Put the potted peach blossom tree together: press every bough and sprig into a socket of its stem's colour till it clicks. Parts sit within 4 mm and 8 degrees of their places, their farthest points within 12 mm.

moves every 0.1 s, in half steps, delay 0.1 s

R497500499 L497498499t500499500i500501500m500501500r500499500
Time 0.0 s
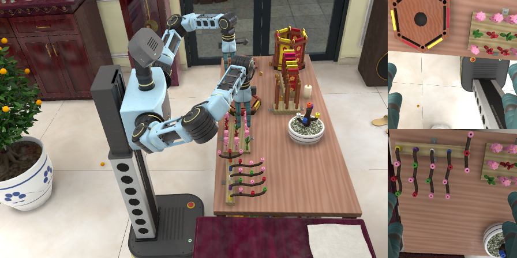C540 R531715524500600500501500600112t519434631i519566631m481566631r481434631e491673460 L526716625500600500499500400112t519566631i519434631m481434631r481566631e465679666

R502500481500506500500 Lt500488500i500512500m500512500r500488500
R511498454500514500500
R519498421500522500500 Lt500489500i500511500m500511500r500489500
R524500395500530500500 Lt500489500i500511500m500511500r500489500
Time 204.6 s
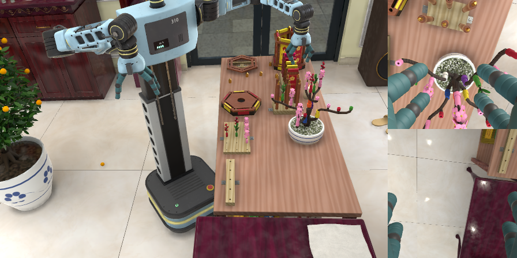C540 R441656491500600500600500504112t519434631i519566631m481566631r481434631e376624524 L601711611502600501600498505050t518533631i519467631m481467631r481533631e562651679

L366544463500550504500
L366548463500550504500
L369552464499550503500
L370556466499550503500
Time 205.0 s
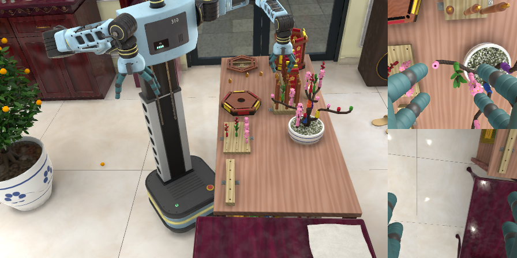C540 R441656491500600500600500504112t519434631i519566631m481566631r481434631e376624524 L581718605502600501597498478050t518533631i519467631m481467631r481533631e562651678

L372562467499550503500
L377568467499550503500
L385578470499550503500
L395588471499548503500
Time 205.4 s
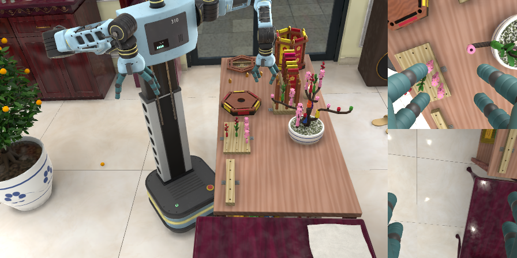C540 R441656491500600500600500504112t519434631i519566631m481566631r481434631e376624524 L563726600502600500589499455050t518533631i519467631m481467631r481533631e565652674

L412604479499546503500e530528421
L432616484499540503500e525532419
L458626492498528501500e519534420
L479630497498516501500e512540429
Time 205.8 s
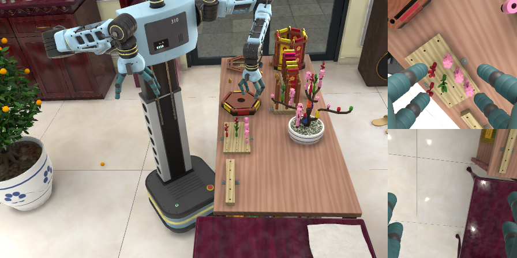C540 R441656491500600500600500504112t519434631i519566631m481566631r481434631e375623524 L549742595501600500575500434050t518533631i519467631m481467631r481533631e570656662

L492620502
L497604504
L499582503
L499562503
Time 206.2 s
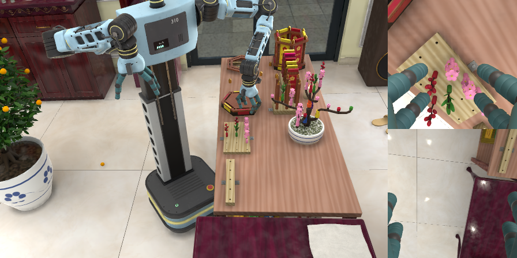C540 R441656491500600500600500504112t519434631i519566631m481566631r481434631e375624524 L546762595500600500570500429050t518533631i519467631m481467631r481533631e572662651

L499536503
hold
hold
hold
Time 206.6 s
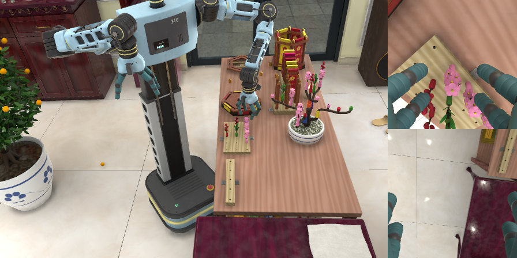C540 R441656491500600500600500504112t519434631i519566631m481566631r481434631e375624524 L546770595500600500570500429050t518533631i519467631m481467631r481533631e572666648

L499504503t500499500i500501500m500501500r500499500
L501520502500502500500t500495500i500505500m500505500r500495500
L501542502
L501562502t500495500i500505500m500505500r500495500
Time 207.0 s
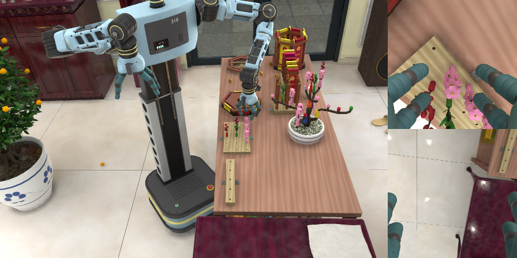C540 R441656491500600500600500504112t519434631i519566631m481566631r481434631e375624524 L546773595500600500570500428044t518530631i519470631m481469631r481530631e571667647

L499574503t500495500i500505500m500505500r500494500
L499574503t500495500i500505500m500505500r500494500
L499566503t500496500i500505500m500505500r500494500
L499550503t500496500i500505500m500505500r500494500
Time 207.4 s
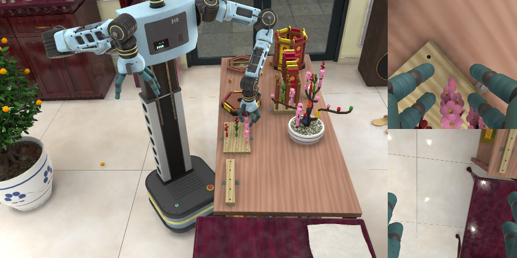C540 R441656491500600500600500504112t519434631i519566631m481566631r481434631e375623524 L546784595500600500569500428034t518525631i519474631m481474631r481525631e570672642

L499536503t500496500i500505500m500505500r500494500
Lt500496500i500505500m500505500r500494500
Lt500496500i500505500m500505500r500494500
Lt500496500i500505500m500505500r500494500
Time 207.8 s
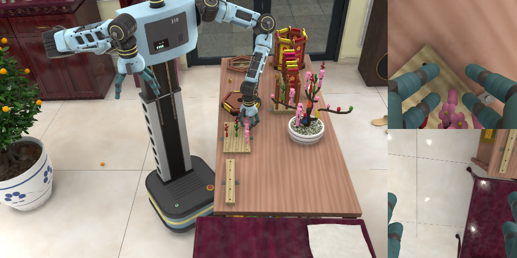C540 R441656491500600500600500504112t519434631i519566631m481566631r481434631e375624524 L546789595500600500569500428024t518520631i519480631m481479631r481518631e569676639

Lt500496500i500505500m500505500r500494500
Lt500496500i500505500m500505500r500494500
Lt500496500i500505500m500505500r500494500
Lt500496500i500505500m500505500r500494500
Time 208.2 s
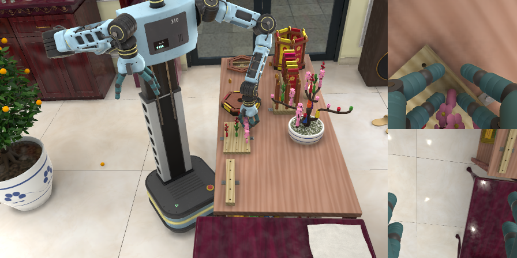C540 R441656491500600500600500504112t519434631i519566631m481566631r481434631e375624524 L546789595500600500569500428014t518515631i519485631m481485631r481512631e569676639

Lt500496500i500505500m500501499r500499499
Lt500496500i500505500m500500499
Lt500496500i500505500
Lt500496500i500505500
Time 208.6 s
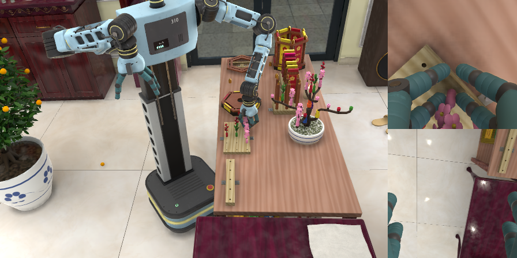C540 R441656491500600500600500504112t519434631i519566631m481566631r481434631e375624524 L546789595500600500569500428004t518511631i519491631m481485631r481511631e569676639

Lt500496500i500505500
Lt500496500i500503500
L498488501t500498499i500503498m500504499r500496499
L499468503i500505497m500505498r500495498
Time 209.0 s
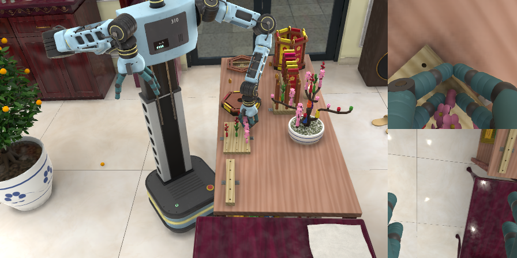C540 R441656491500600500600500504112t519434631i519566631m481566631r481434631e375624524 L546789595500600500569500428000t518507631i519494632m481485631r481511631e569676639

L504440503500490500500
L507414505500476500500t500497499i500506498m500506498r500494498
L514394506500454500500i500505498
L525380510500432500500
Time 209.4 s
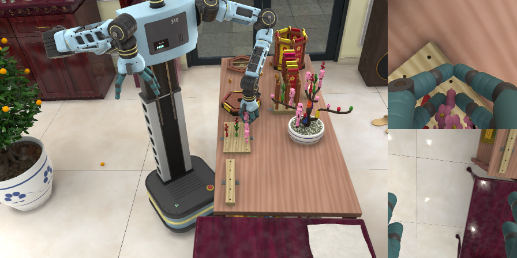C540 R441656491500600500600500504112t519434631i519566631m481566631r481434631e375624524 L547780595500600500575500433000t518507631i519495631m481486630r481510631e570672643

L537374515500414500500m500505499
L547374519500404500500
L556378524501402502500
L564382526501400502500
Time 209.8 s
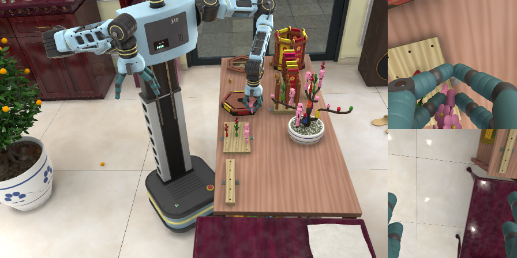C540 R441656491500600500600500504112t519434631i519566631m481566631r481434631e375624524 L555758598500600500598499480000t518507631i519495631m481486631r481510631e570660660

L571388527500402500500
L575396530500404500500
L575412530500418500500
L570434528500438500500t500498499i500504498
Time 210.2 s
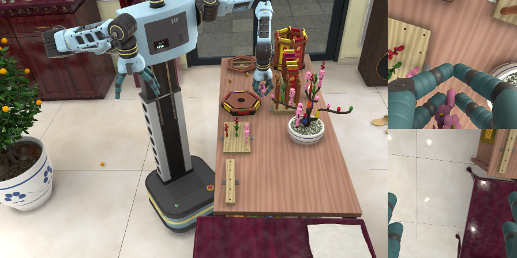C540 R441656491500600500600500504112t519434631i519566631m481566631r481434631e375624524 L565742602500600500597500526000t518507631i519495631m481486631r481510631e567654670

L558464523501458502500
L537496515
L520514508
hold
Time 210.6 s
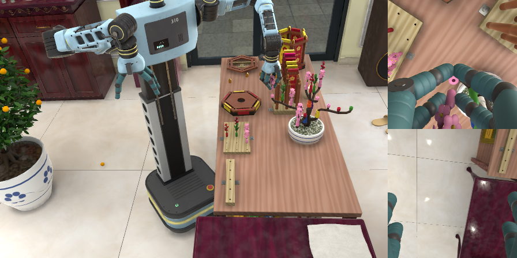C540 R441656491500600500600500504112t519434631i519566631m481566631r481434631e375623524 L573737605500600500588501547000t518507631i519495631m481486631r481510631e564651675

hold
hold
hold
L497502504497500504500
L497504504495500507500
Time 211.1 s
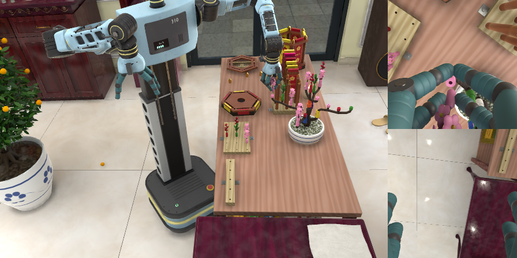C540 R441656491500600500600500504112t519434631i519566631m481566631r481434631e375623524 L574739605500600500588500548000t518507631i519495631m481486631r481510631e565652674

L497508504
L499512503
L498516501499500503500t500498499
L498522501
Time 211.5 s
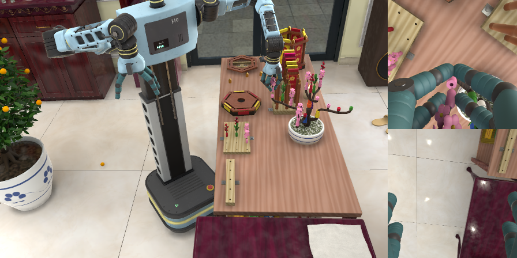C540 R441656491500600500600500504112t519434631i519566631m481566631r481434631e375623524 L574740605497600498588504548000t518507631i519495631m481486631r481510631e565652675

L496532502
L498538501
L498530501i500503498
L499518503
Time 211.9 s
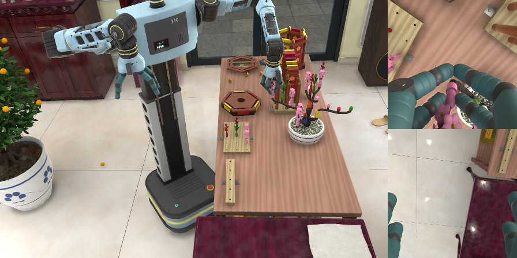C540 R441656491500600500600500504112t519434631i519566631m481566631r481434631e375623524 L574745605496600498588505548000t518508631i519495631m481486631r481510631e566653673

hold
L497506504
L496498502
L499490503
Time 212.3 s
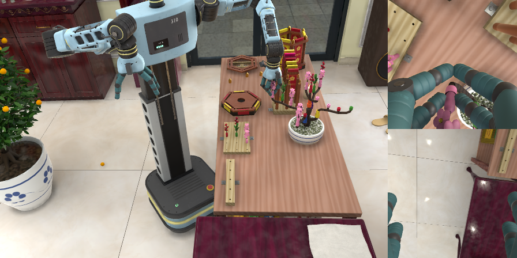C540 R441656491500600500600500504112t519434631i519566631m481566631r481434631e375623524 L574746605496600497588505548000t518507631i519494630m481486631r481509630e566653672

L499490503
hold
hold
Lm500506498
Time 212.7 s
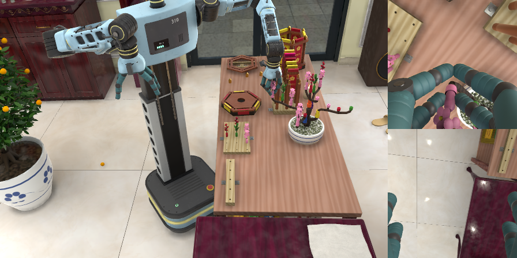C540 R442656491500600500600500504112t519434631i519566631m481566631r481434631e375624524 L574745605496600498588505548000t518507631i519494630m481485631r481510631e566653673

L496496502
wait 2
Lt500501500i500501500m500504499r500497499
Lt500512501i500489501m500495500r500508500
Lt500521501i500476501m500485500r500519500
Lt500523500i500473500m500482499r500522500
Lt500517500
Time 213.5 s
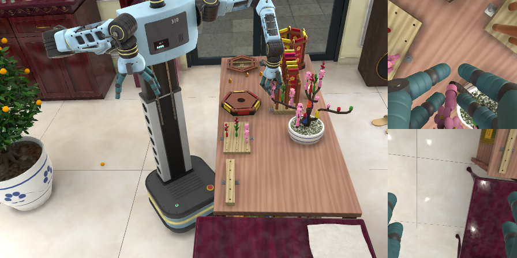C540 R441656491500600500600500504112t519434631i519566631m481566631r481434631e375623524 L574745606496600498588505548024t518522632i519481632m481479632r481520631e566653673

hold
Lt500503500i500496500m500496500
Li500499500
L498486501
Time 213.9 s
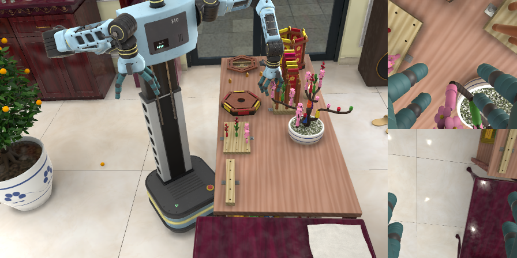C540 R441656491500600500600500504112t519434631i519566631m481566631r481434631e375623524 L574745605496600498588505548051t518534632i519467631m481468631r481532631e566653673

L498462501
L498430501
Re500500500 L496400502e481490534
L489386492497506499500
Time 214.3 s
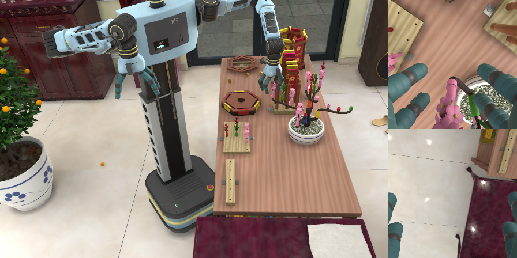C540 R441656491500600500600500504112t519434631i519566631m481566631r481434631e375623524 L574740605496600498588505548051t518534631i519467631m481467631r481533631e565651675

L475386477496516500500
L457422452496526500500
L439476430493534499500
L429530414492540497500
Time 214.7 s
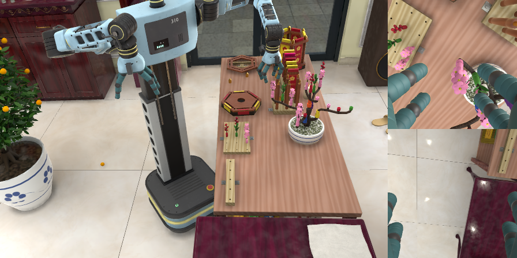C540 R441656492500600500600500504112t519434631i519566631m481566631r481434631e375623524 L570723601496600496592505540051t518534631i519467631m481467631r481533631e564651676

L425568410490544498500
L426586412490546498500
L426596416487546497500
L427600420487546497500
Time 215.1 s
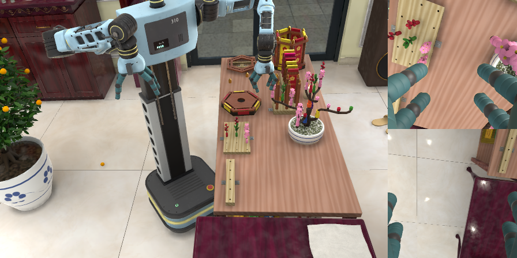C540 R441657491500600500600500504112t519434631i519566631m481566631r481434631e375623524 L560731588496600493598505520051t518534631i519467631m481467631r481533631e569654665

L428604422487544495500e516544387
L432606424488544495500
L435608427488544495500
L442604437488540495500
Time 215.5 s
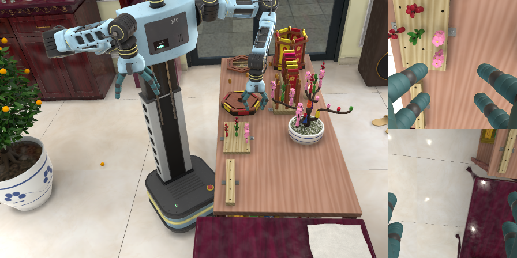C540 R441656491500600500600500504112t519434631i519566631m481566631r481434631e375623524 L549747575496599488600504495051t518534631i519467631m481467631r481533631e573661648

L452598448491532495500
L464584462494522496500
L475570477494514496500
L485550487
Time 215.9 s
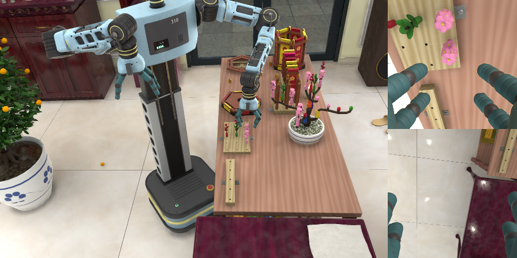C540 R441657491500600500600500504112t519434631i519566631m481566631r481434631e375624524 L541763565496599485597501476051t518534631i519467631m481467631r481533631e571669633

hold
L497512499
hold
L500500500500500500500
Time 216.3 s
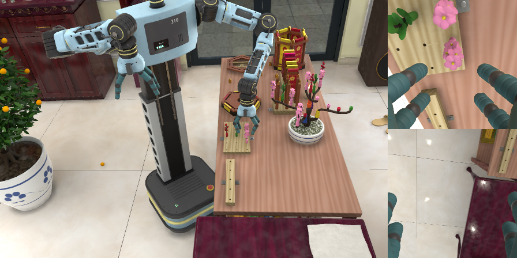C540 R441656491500600500600500504112t519434631i519566631m481566631r481434631e375624524 L540770563496598483596499473051t518534631i519467631m481467631r481533631e569673630

hold
hold
L499520503t500495500i500505500m500505500r500495500
L499542503499500503500
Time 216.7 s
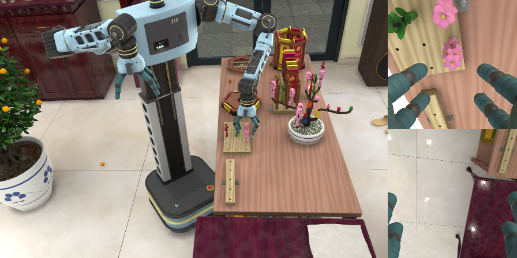C540 R441656491500600500600500504112t519434631i519566631m481566631r481434631e375624524 L540770563496599483596499473051t518533631i519467631m481467631r481533631e569673630

L499564503t500495500i500505500m500505500r500495500
L500574504t500494500i500505500m500505500r500495500
L499572503t500494500i500505500m500505500r500495500
L499564503t500494500i500505500m500505500r500495500
